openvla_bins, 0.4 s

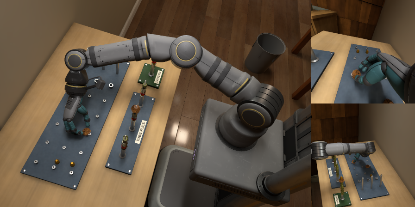R -231 77 833, 28 71 65, -61 65 -45, 21, tips 13 24 104, 20 56 105, 5 57 105. Base. Camera 802, 16 -52 -84

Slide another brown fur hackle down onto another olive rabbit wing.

129 131 131 128 128 128 75 128 128 128 128 128 128 128 128 128 128 128 128
